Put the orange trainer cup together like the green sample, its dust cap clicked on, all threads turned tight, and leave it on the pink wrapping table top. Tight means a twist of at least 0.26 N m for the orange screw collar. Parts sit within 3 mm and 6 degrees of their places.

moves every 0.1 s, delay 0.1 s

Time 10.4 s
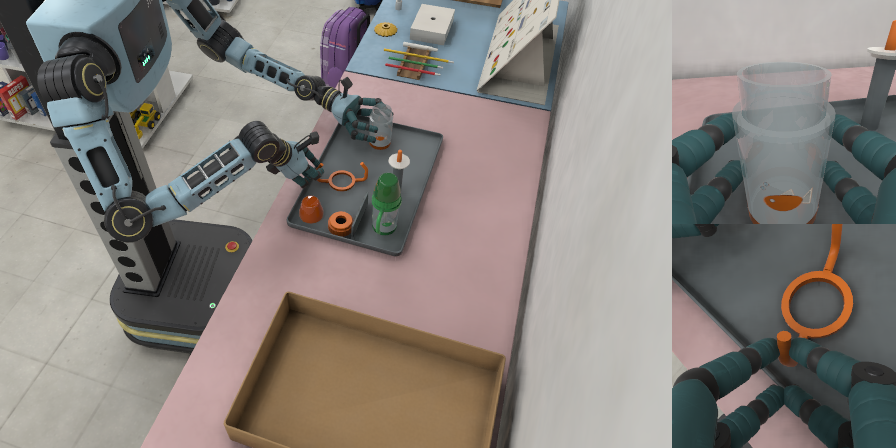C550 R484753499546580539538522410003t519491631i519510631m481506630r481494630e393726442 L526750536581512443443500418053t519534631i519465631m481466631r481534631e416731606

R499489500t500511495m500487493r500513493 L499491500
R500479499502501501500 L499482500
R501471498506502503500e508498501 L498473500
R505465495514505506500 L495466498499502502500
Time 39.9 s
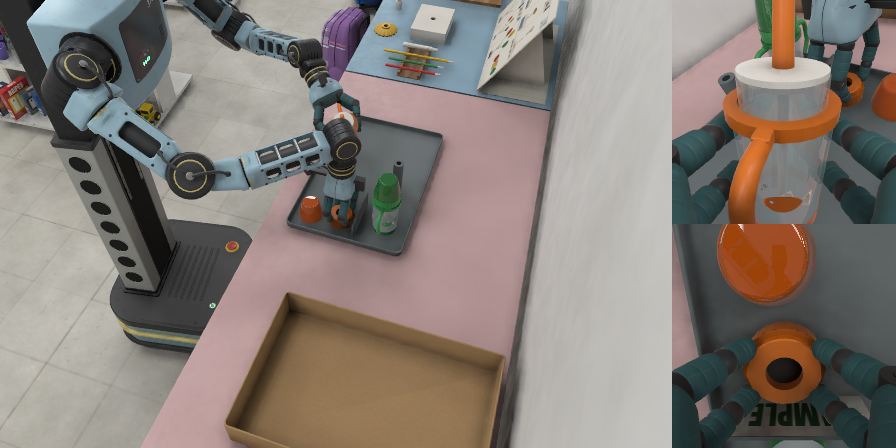C550 R501757470500600500534500594037t519474631i519527631m481526631r481474631e427706451 L504735515543545422410525465051t519533631i519465631m481467631r481532631e426725611

R499499500t500499500i500501500m500501500r500499500
Rt500497500i500503500m500503500r500497500
Rt500495500i500505500m500505500r500495500
Rt500488500i500512500m500512500r500488500
R499500501t500491500i500509500m500510500r500490500
R499502501i500505500m500506500r500493500
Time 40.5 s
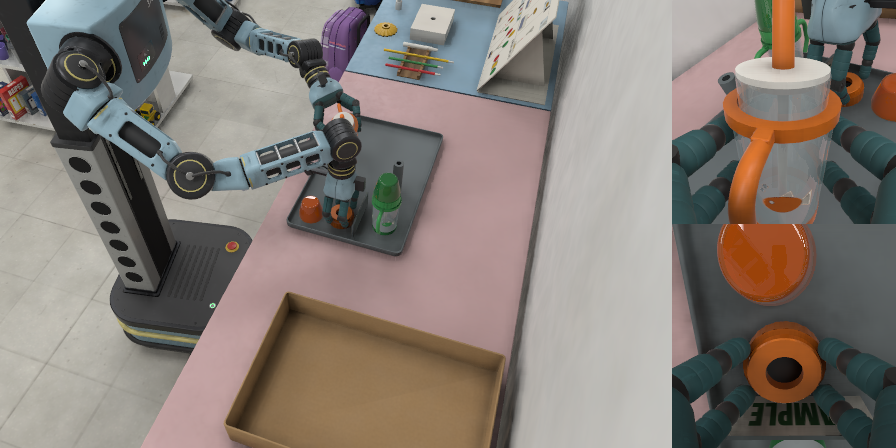C550 R502757470500600500534500594056t519464631i519536631m481535631r481465631e428705451 L504735515543545422410525465051t519533631i519465631m481467631r481532631e426725611

R499504501r500498500
R498505501
R498505501
R498505500
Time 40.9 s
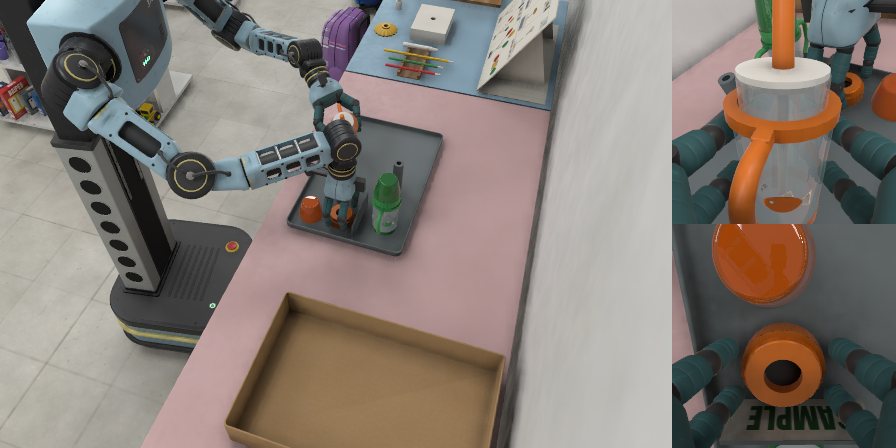C550 R501758471500600500534500594058t519463631i519537631m481537631r481463631e427706451 L504735515543545422410525465051t519533631i519465631m481467631r481532631e426725611

R499503500
hold
hold
hold
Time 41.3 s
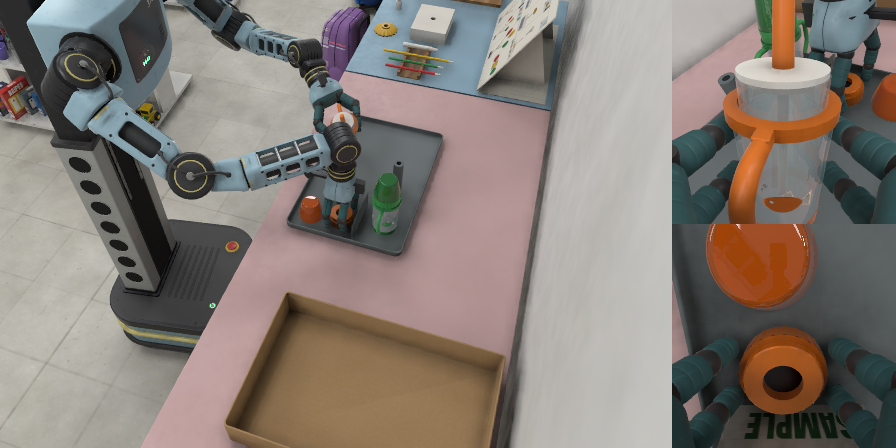C550 R502759471500600500534500594058t519463631i519537631m481537631r481463631e427706451 L504735515543545422410525465051t519533631i519465631m481467631r481532631e426725611

Rt499505500i500495500m500495500r500505500
R498500500
Rt500505500i500495500m500495500r500505500
Rt500505500i500495500m500495500r500505500
Rt500505500i500495500m500495500r500505500
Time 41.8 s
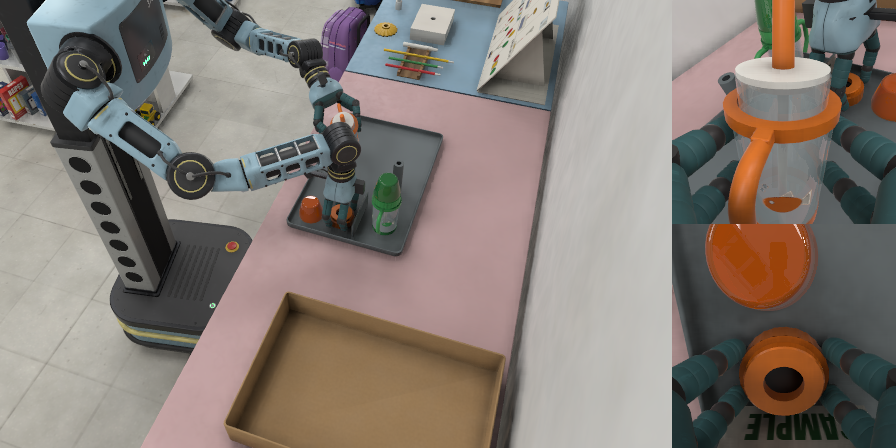C550 R501760471500600500534500594046t519469631i519531631m481532631r481469631e427706451 L504735515543545422410525465051t519533631i519465631m481467631r481532631e426725611

Rt500501500i500495500m500500499r500505500
Rt500504499i500493499m500492499r500507499
R499499500t500509498i500486497m500484497r500514497
R499494500t500514496i500479494m500478494r500520494
R499488501t500513497
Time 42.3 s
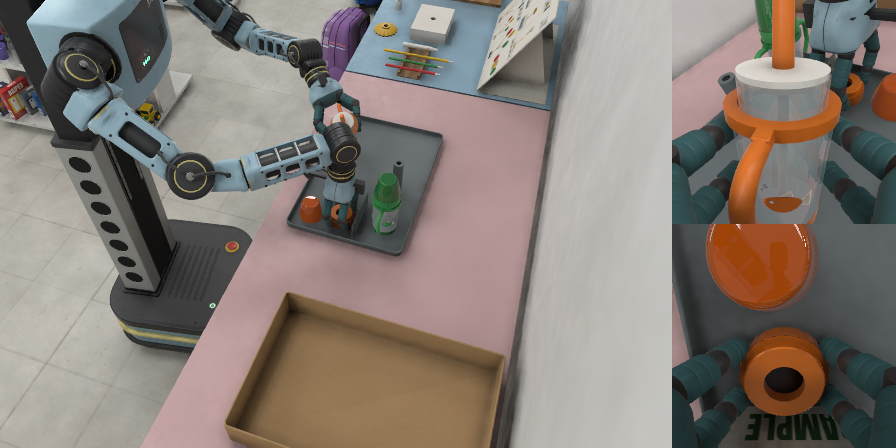C550 R501759471500600500534500594044t519470631i519530631m481530631r481470631e427706451 L504735515543545422410525465051t519533631i519465631m481467631r481532631e426725611

R498478501500497499500r500520495
R497469501501494499500m500480495
R495464501501486499500
R493463501502478499500
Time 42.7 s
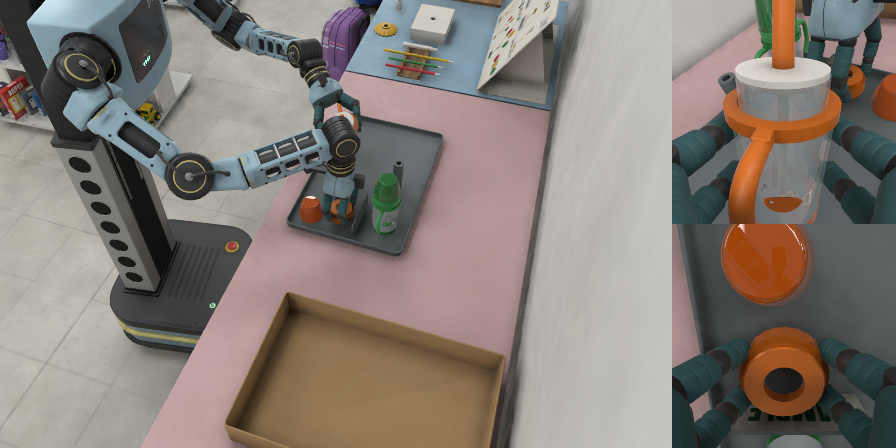C550 R501751471501600500528500596043t519471630i519529631m481530631r481471631e427704449 L504735515543545422410525465051t519533631i519465631m481467631r481532631e426725611

R491468503503467499500
R489472503503459499500
R488476504503453498500
R487478504503451497500
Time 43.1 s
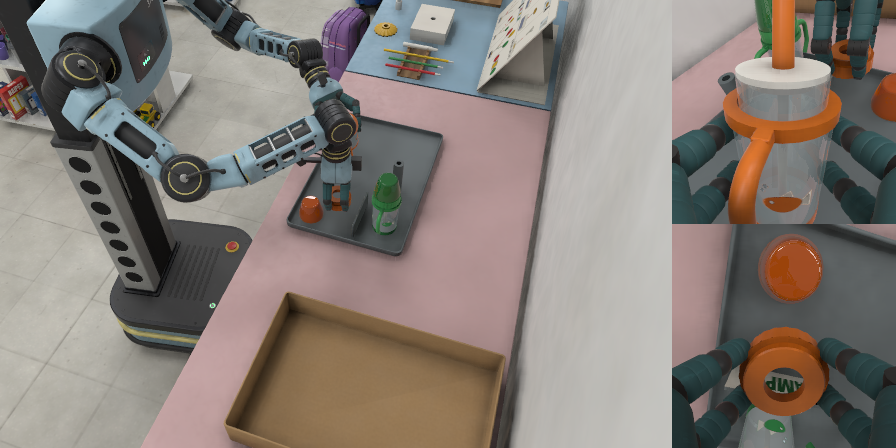C550 R498742472502600504489497599043t519471630i519529631m481530631r481471631e426702444 L504735515543545422410525465051t519533631i519465631m481467631r481532631e426725611

R487479504503450497500
R486479504503449496500
R487478504503449496500
R486479504503449495500e496487484
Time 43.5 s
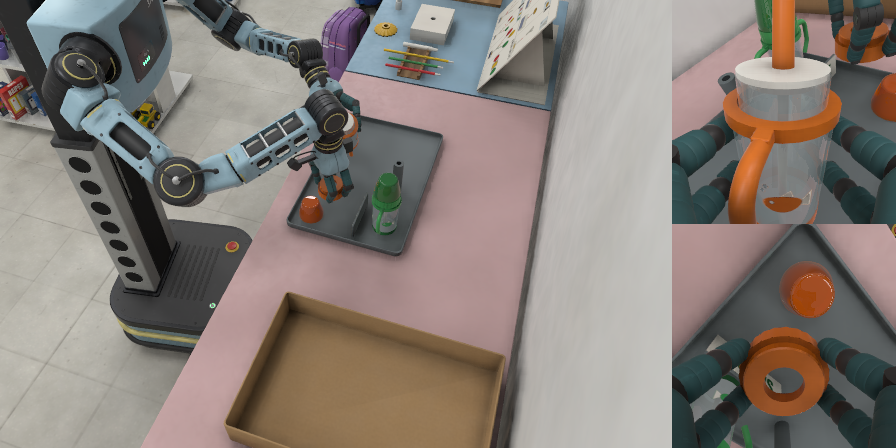C550 R494735473503600508438495578043t519471630i519529631m481530631r481471631e425699439 L504735515543545422410525465051t519533631i519465631m481467631r481532631e426725611

R487479504503450494500
R488479505503450494500
R492479506502450493500
R496479507502450493500
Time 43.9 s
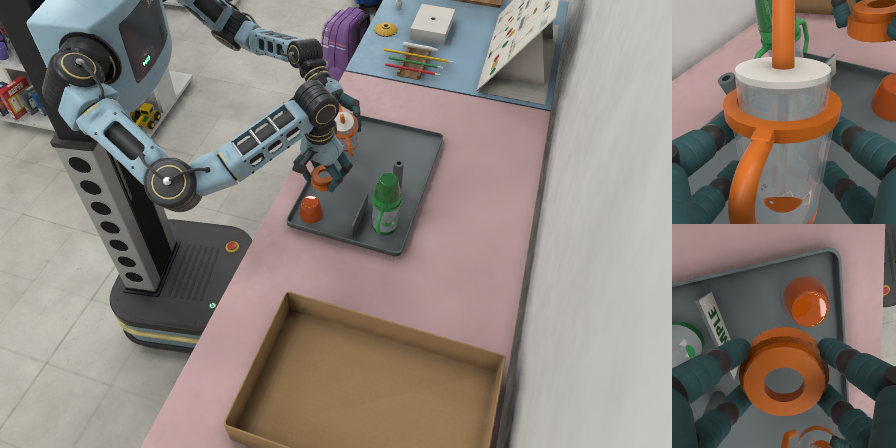C550 R491729475504599513406499533043t519471630i519529631m481530631r481471631e423695434 L504735515543545422410525465051t519533631i519465631m481467631r481532631e426725611

R501479507502450492500
R504479508502450491500
R506479508502450490500
R507479509502450490500
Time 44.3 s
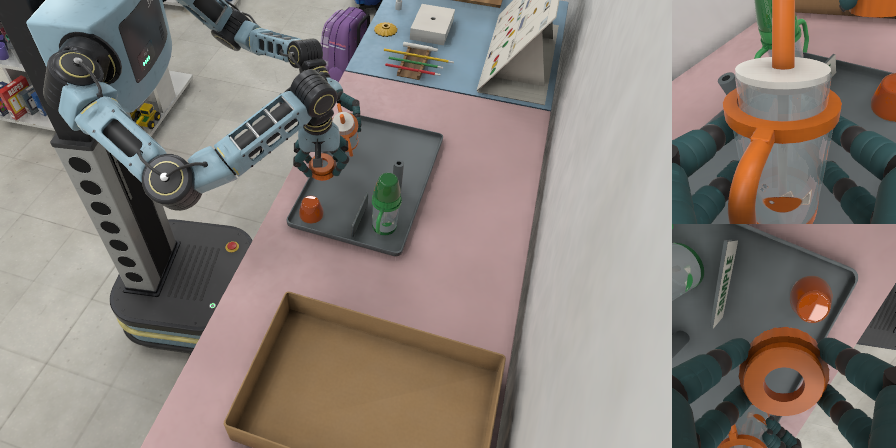C550 R492722477505598517403508479043t519471630i519529631m481530631r481471631e425692434 L504735515543545422410525465051t519533631i519465631m481467631r481532631e426725611

R508478509502450489500
R508478509502450488500
R508479509501451488500
R508479509501451487500
